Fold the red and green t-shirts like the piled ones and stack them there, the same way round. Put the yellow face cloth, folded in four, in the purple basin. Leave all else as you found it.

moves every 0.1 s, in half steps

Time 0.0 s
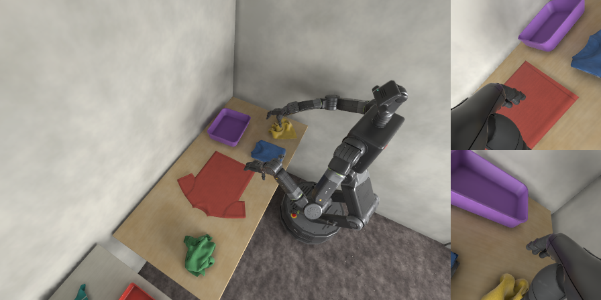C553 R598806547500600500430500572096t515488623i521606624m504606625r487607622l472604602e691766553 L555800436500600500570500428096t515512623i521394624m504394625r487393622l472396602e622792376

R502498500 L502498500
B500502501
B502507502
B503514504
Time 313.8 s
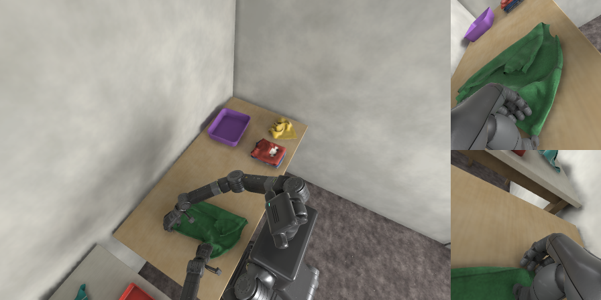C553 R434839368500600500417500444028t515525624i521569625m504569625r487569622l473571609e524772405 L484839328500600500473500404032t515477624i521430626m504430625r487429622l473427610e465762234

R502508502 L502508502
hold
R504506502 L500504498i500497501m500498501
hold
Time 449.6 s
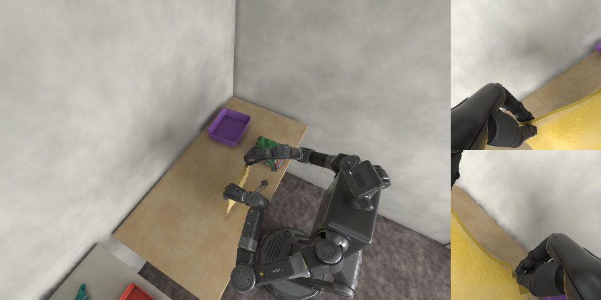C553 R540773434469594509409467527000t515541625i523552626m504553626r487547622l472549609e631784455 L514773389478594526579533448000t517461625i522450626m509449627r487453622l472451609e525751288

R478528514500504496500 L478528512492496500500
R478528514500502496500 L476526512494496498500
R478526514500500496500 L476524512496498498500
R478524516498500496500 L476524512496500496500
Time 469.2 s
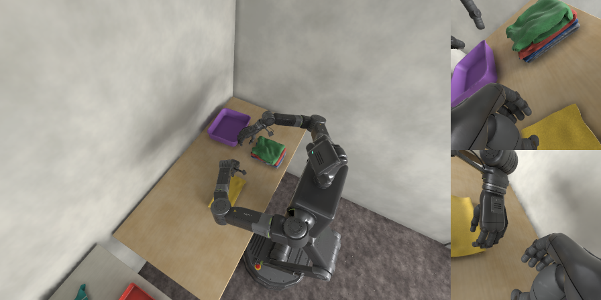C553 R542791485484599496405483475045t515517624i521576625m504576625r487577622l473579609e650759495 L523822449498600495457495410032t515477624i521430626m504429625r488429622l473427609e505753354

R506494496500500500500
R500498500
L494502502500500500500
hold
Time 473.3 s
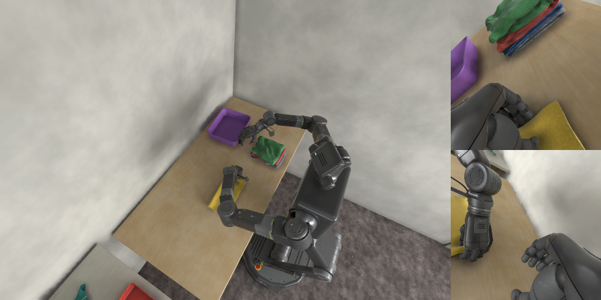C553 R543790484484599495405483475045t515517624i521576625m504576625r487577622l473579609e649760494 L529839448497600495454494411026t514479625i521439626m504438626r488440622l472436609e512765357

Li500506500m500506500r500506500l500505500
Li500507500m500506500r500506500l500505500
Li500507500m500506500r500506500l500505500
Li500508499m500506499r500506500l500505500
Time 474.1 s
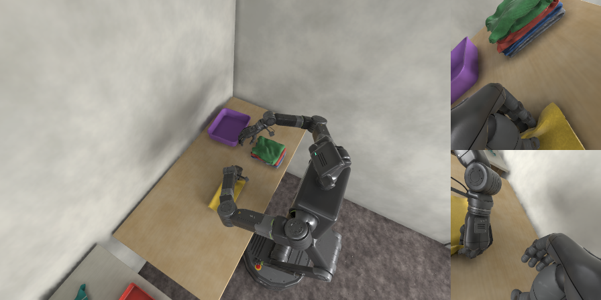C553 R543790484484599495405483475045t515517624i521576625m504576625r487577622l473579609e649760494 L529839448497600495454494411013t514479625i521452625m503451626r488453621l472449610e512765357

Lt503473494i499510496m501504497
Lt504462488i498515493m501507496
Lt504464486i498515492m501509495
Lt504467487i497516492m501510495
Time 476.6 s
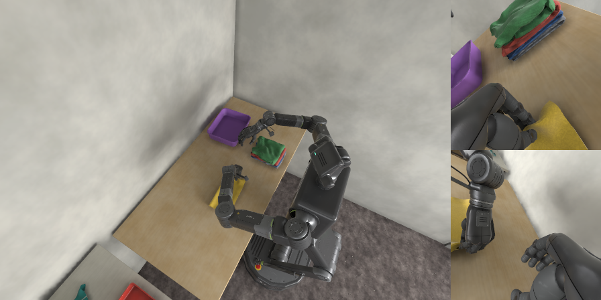C553 R543790484484599495405483475045t515517624i521576625m504576625r487577622l473579609e649760494 L528833447498600496453496412001t515468624i521453624m505451626r488453621l472451609e509762355

L496468486510500494500t504467486
L494470486512500494500
L494472484512500494500
L494472482510500494500
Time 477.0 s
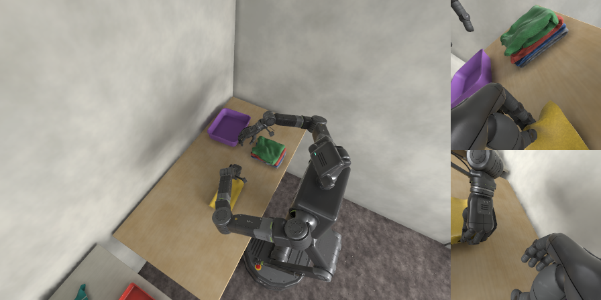C553 R543790484484599495405483475045t515517624i521576625m504576625r487577622l473579609e649760494 L527827444503600504453505412001t515468624i522453625m505451626r488453621l472451609e506762348

L494476484508500496500
L496484490506500498500
hold
hold
L500498498
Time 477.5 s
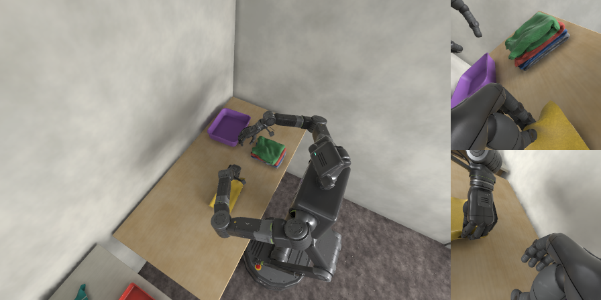C553 R543790484484599495405483475045t515517624i521576625m504576625r487577622l473579609e649760494 L527825443504600508453509412001t515468624i522453625m505451626r488453621l472451609e505762344

Lm501511494
hold
L500498496t504467486
hold
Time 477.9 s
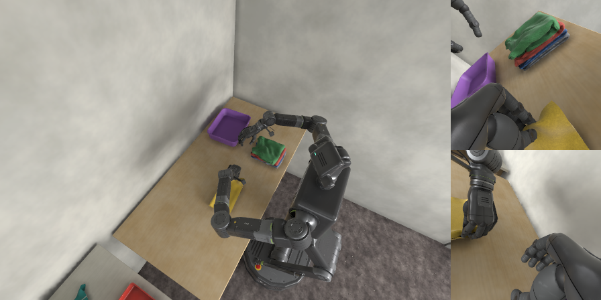C553 R543790484484599495405483475045t515517624i521576625m504576625r487577622l473579609e649760494 L526825443504600508453509412000t515468624i522453625m502453626r488454621l472451609e505762344

L500498496
hold
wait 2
L498484490504500498500
L492470482510500496500e490492470
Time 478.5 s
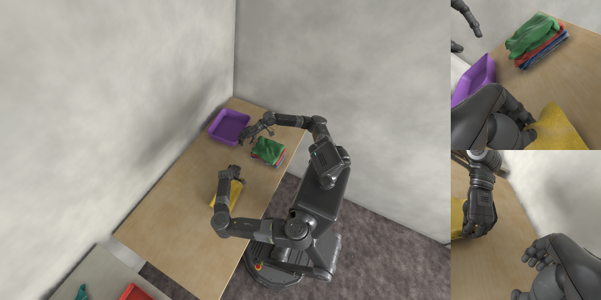C553 R543790485484599495405483475045t515517624i521576625m504576625r487577622l473579609e649760494 L526824442505600508453510412000t515467624i522452625m502453626r488454621l472451609e505762342

L488466476512500494500
L488468474512500494500
L488474472512500494500
L486476470512500494500
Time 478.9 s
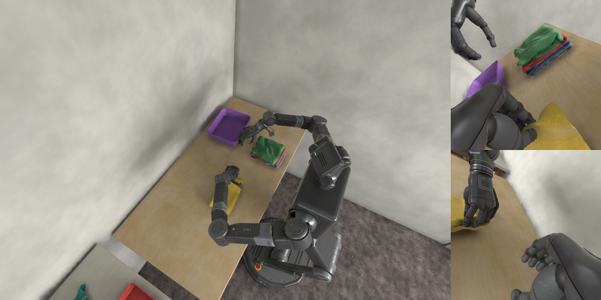C553 R543790484484599495405483475045t515517624i521576625m504576625r487577622l473579609e649759494 L524817438509598517454520413000t515467624i522452625m502452626r488453621l472451609e503762333

L486482466510498494500
L484484464510498494500
L482488464512500494500
L482492464512500494500
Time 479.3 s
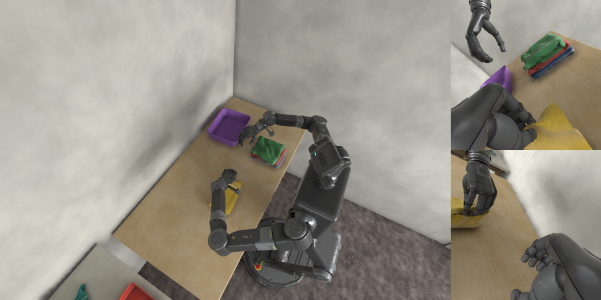C553 R543790484484599495405483475045t515517624i521576625m504576625r487577622l473579609e649759494 L520814431513596525456529415000t515467624i522452625m502452626r488453621l472451609e503764323

L484492464510498494500
L484492462510498496500
L484494462510500496500e506506458
L484498462508500494500
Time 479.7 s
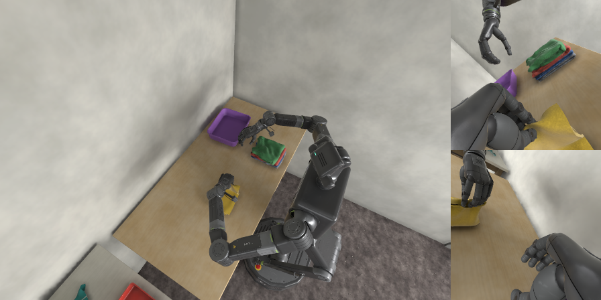C553 R543791484484599495405483475045t515517624i521576625m504576625r487577622l473579609e649760494 L516812424516593533458536417000t515467624i522452625m502452626r488453621l472451609e504766313

L482500464508498496500
L482504464508498496500
L484508464508500496500
L484512466508500496500
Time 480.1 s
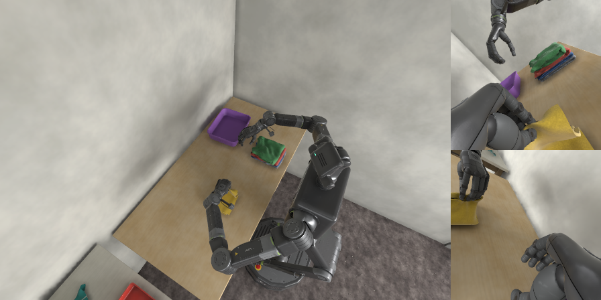C553 R543790484484599495405483475045t515517624i521576625m504576625r487577622l473579609e649760494 L513813417519590538460543419000t515467624i522452625m502452626r488453621l472451609e507769306

L484514466506498496500
L486516468506498496500
L486518468508500498500
L486520468508500498500
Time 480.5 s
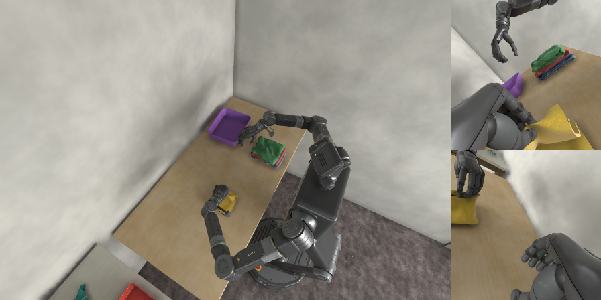C553 R543790484484599495405483475045t515517624i521576625m504576625r487577622l473579609e649760494 L509817410521588543461548421000t515467624i522452625m502452626r488453621l472451609e511773300

L486522470506498496500
L488522472506500496500
L486524472506500498500
L488526474506500498500e512512492
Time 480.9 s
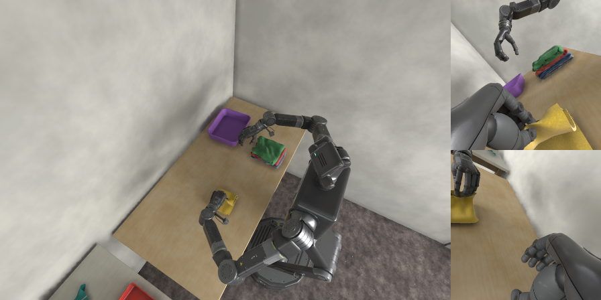C553 R543790484484599495405483475045t515517624i521576625m504576625r487577622l473579609e649760494 L506822404523585547463552423000t515466624i522452625m502452626r488453621l472451609e514777297

L490528476506500496500e512512496
L492528480506500496500e514516498
L496518488504500498500e508512500
hold
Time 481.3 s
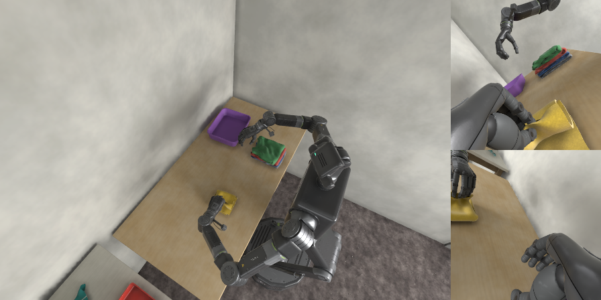C553 R543791484484599496405483475045t515517624i521576625m504576625r487577622l473579609e649760494 L504828401525583550464556425000t515466624i522452625m502452626r488453621l472451609e517779296

hold
hold
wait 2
L500500500
hold
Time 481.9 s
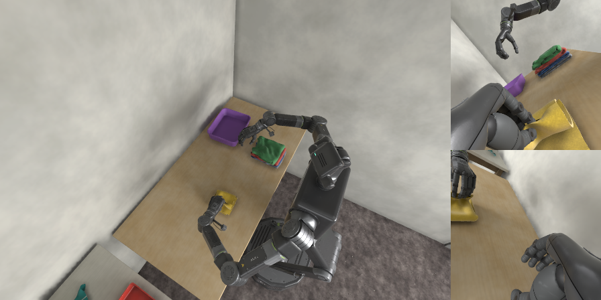C553 R543790484484599496405483475045t515517624i521576625m504576625r487577622l473579609e649760494 L504828401525583550464556425000t515466624i522452625m502452626r488453621l472451609e517779296

hold
hold
L498502496
L494508492
L492510490
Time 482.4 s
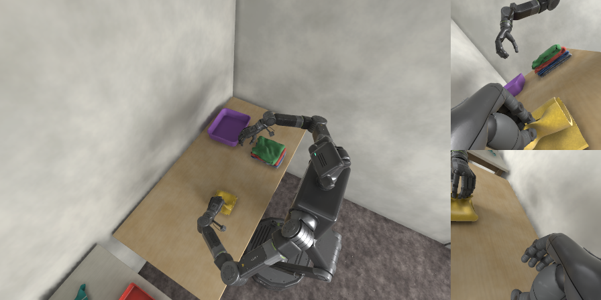C553 R543790484484599496405483475045t515517624i521576625m504576625r487577622l473579609e649760494 L503829400525583550464556425000t515466624i522452625m502452626r488453621l472451609e517780296

L492512490
L494512492
L496514492498500502500
L496514492496500502500
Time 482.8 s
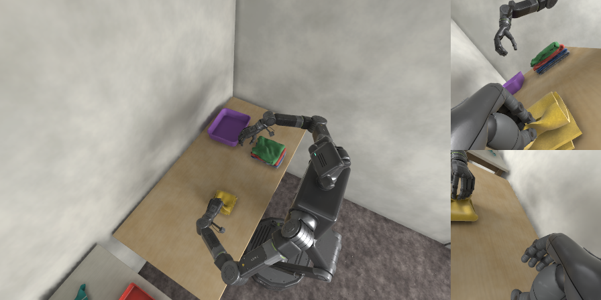C553 R543790484484599496405483475045t515517624i521576625m504576625r487577622l473579609e649760494 L502832399524583550464555425000t515466624i522452625m502452626r488453621l472451609e517781297

L496512494494500502500
L498506498
L500502498
hold
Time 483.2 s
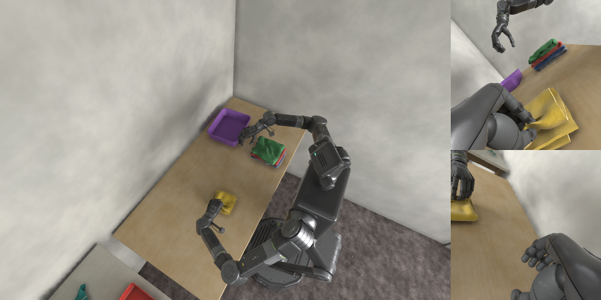C553 R543790484484599496405483475045t515517624i521576625m504576625r487577622l473579609e649760494 L502834398524585548463553424000t515466624i522452625m502452626r488453621l472451609e517781297

hold
L500498498496498504500t503469487r500499500
L500496498490498506500t502477492i498509496m502504497r500495501l499496500
L498496498488500506500t501493498i499495500m502492499r499488501l499488501
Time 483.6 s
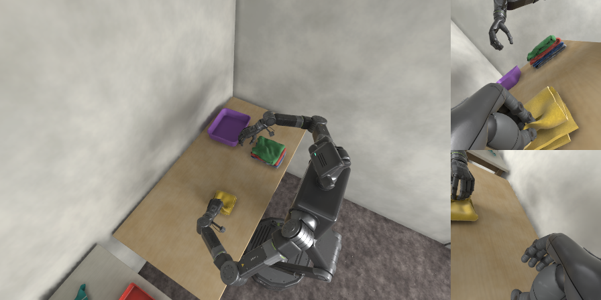C553 R543790484484599496405483475045t515517624i521576625m504576625r487577622l473579609e649760494 L501833398521587544462549421000t515466624i521450626m502451626r488451622l472449609e517779296

L500496498488500506500t500505500i500486501m500483500r498482501l500482500
L500496500492500504500t500508500i500484499m501484499r500487500l501486500
Lt500510501i500485499m502486499r501492499l501493499
L500498498t500505501i499492500m501495500r501496499l501496499
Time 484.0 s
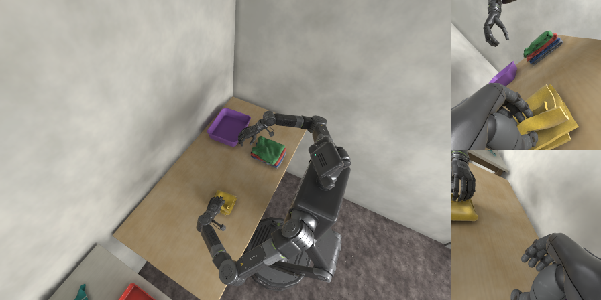C553 R543790484484599495405483475045t515517624i521576625m504576625r487577622l473579609e649760494 L501833398519590540461544419025t515473624i521433625m504433625r487436621l472433609e515777296

Li500498500
Li500502500
Lt500499500i500502500m500501500
hold
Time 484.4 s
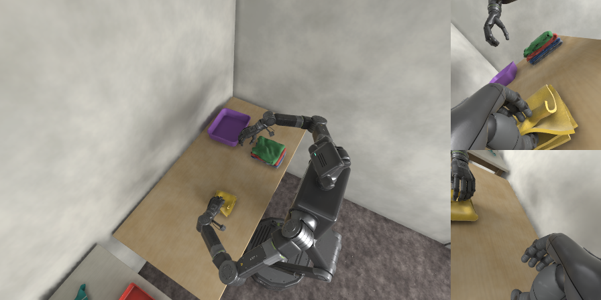C553 R543790484484599495405483475045t515517624i521576625m504576625r487577622l473579609e649760494 L501833397519590540461544419025t515473625i521434625m504433625r487433621l473431609e515777296

hold
hold
L496498490486500506500
L490498480474500512500e476458494
L486496474472500514500
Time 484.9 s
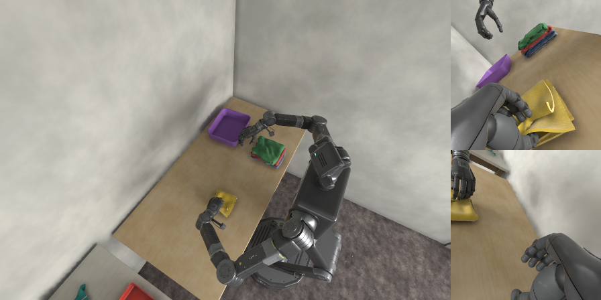C553 R543790484484599496405483475045t515517624i521576625m504576625r487577622l473579609e649760494 L499833395513595529459532415024t515473625i521434625m504433625r487433621l473431609e512773296

L486498472476500512500
L486498472478500510500
L486498472480500508500
L486498472484500506500
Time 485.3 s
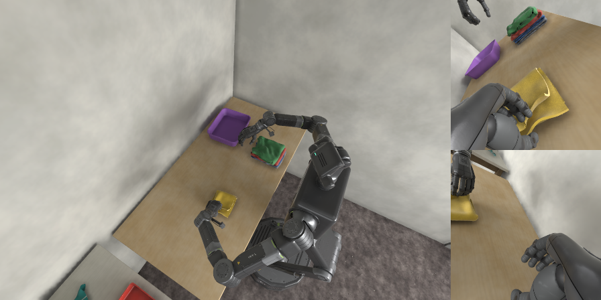C553 R543790484484599495405483475045t515517624i521576625m504576625r487577622l473579609e649759494 L496834388506599514457515411024t515473625i521434625m504433625r487433621l473431609e509766295

L486496472488500506500
L486488474
L488482474498498502500
L488478474
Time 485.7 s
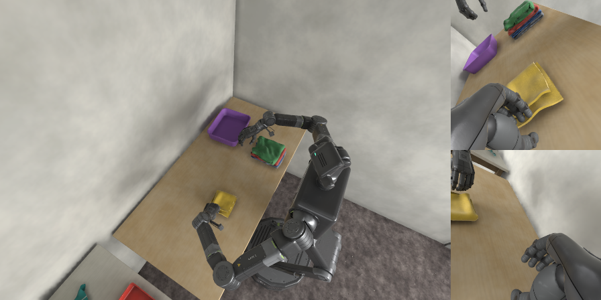C553 R543790484484599495405483475045t515517624i521576625m504576625r487577622l473579609e649760494 L493831382504599509458510410024t515473625i521434625m504433625r487433621l473431609e509763292

L490476476500498500500
L490474476502496498500
L490476476502494498500
L492476476502494498500
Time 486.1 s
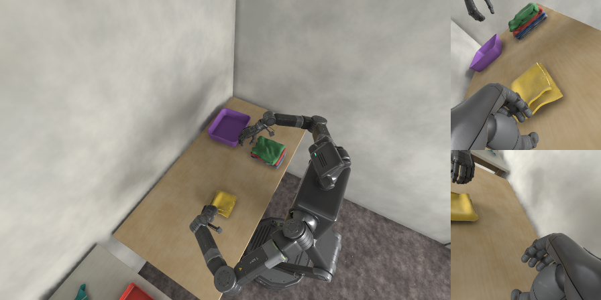C553 R543790484484599495405483475045t515517624i521576625m504576625r487577622l473579609e649759494 L490826378504599511461512409024t515473625i521434625m504433625r487433621l473431609e510761287

L494474478504494498500
L494472478504494500500e506480476
L492472478504494500500e506478476
L492472480502494498500
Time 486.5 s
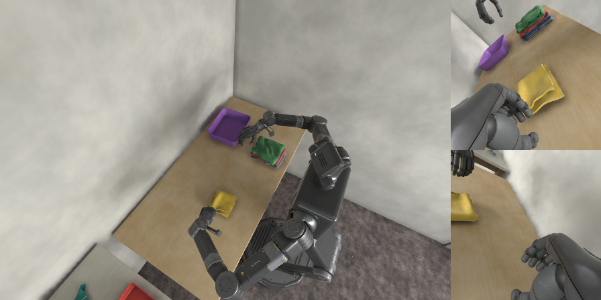C553 R543790484484599496405483475045t515517624i521576625m504576625r487577622l473579609e649759494 L489821373504599514465514407024t515473625i521434625m504433625r487433621l473431609e512757281

L494474480502494498500
L494472478502496500500
L494472478504496500500
L494472480502496498500
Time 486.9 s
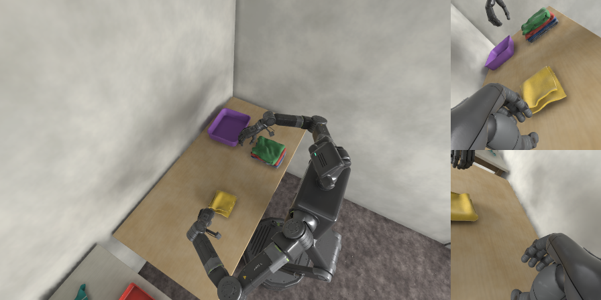C553 R543790484484599496405483475045t515517624i521576625m504576625r487577622l473579609e649759494 L487815369504599516469516406024t515473625i521434625m504433625r487433621l473431609e513753277

L496476482502496498500
L496482488
hold
hold
hold
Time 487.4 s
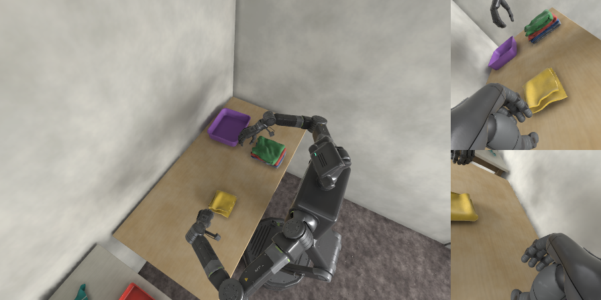C553 R543790484484599496405483475045t515517624i521576625m504576625r487577622l473579609e649759494 L486812367505599516470517406024t515473625i521434625m504433625r487433621l473431609e514752275

R490504478500492500500t500501500i500499500m500499500r500499500l500499500
R480508454500484500500t500504500i500498500
R474512444502480498500t500501500i500499500
R476512444502480498500t500503500i500498500
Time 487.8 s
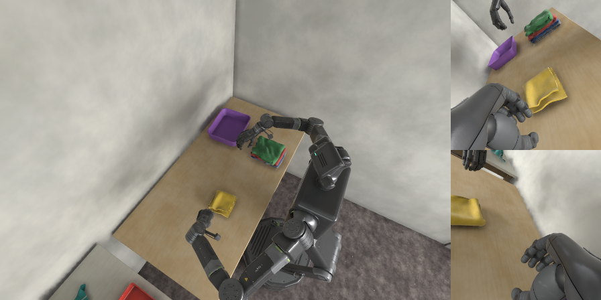C553 R539792477485599495407484466042t515519624i521575625m504576625r487576622l473578609e644763494 L486812367505599516470517406024t515473625i521434625m504433625r487433621l473431609e514752275

R476512444500480500500t500499500i500501500
R476514446500480500500i500501500 L502498500
R478516448500480498500i500501500
R478516448500480498500
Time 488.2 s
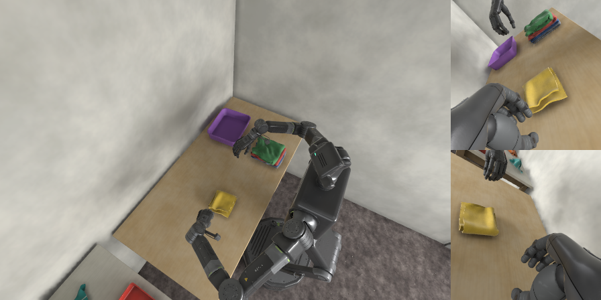C553 R534796465487599493414485452042t515518624i521576625m504576625r487576622l473578609e634769492 L486812367505599516470517406024t515473625i521434625m504433625r487433621l473431609e514752275

R476516448500480500500
R476516446500480500500
R478516446502480500500
R478518448502482500500
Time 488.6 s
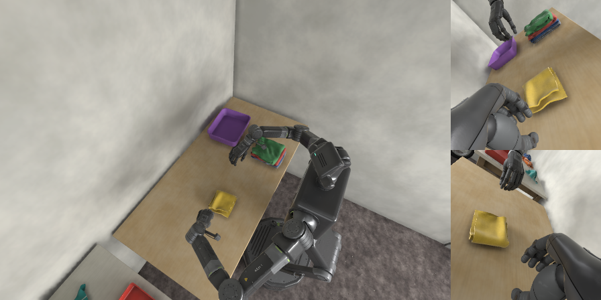C553 R528800454489599492422486439043t515518624i521576625m504576625r487576622l473578609e625773489 L486812367505599516470517406024t515473625i521434625m504433625r487433621l473431609e514752275

R478518446502482500500
R480518446502484498500
R480520448500484498500
R480520448500484500500
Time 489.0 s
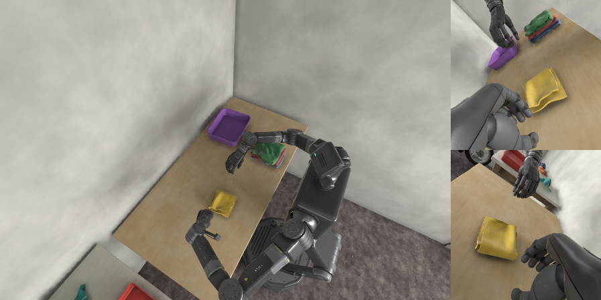C553 R523804442491599491430488430043t515518624i521576625m504576625r487576622l473578609e615777485 L486812367505599516470517406024t515473625i521434625m504433625r487433621l473431609e514752275

R480520450502484500500
R480522450502484500500
R480524450502484498500
R480524450502482498500
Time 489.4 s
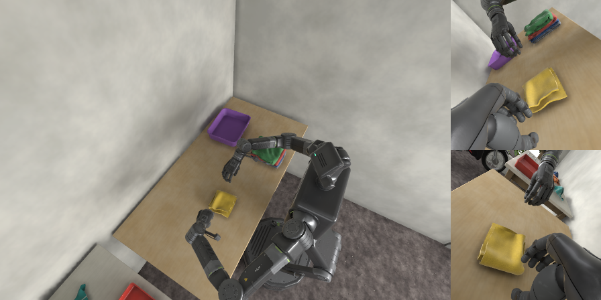C553 R518809431493599492439489422043t515518624i521576625m504576625r487576622l473578609e606780479 L486812367505599516470517406024t515473625i521434625m504433625r487433621l473431609e514752275

R482526452502478500500
R484532456502476500500
R486538460502480498500
R488544464502486498500
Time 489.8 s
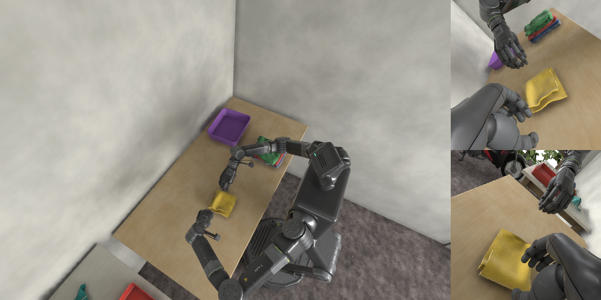C553 R514817421496600492452492413043t515518624i521576625m504576625r487576622l473578609e597781472 L486812367505599516470517406024t515473625i521434625m504433625r487433621l473431609e514752275

R490548472502488500500
R494548478502486500500
R498530490
hold
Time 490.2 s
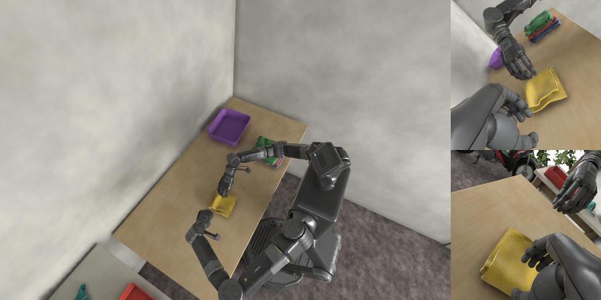C553 R512826417498600494460493409043t515518624i521576625m504576625r487576622l473578609e593784467 L486813367505599516470517406024t515473625i521434625m504433625r487433621l473431609e514752275

R502500502500500502500
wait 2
R502496500
hold
R502504500
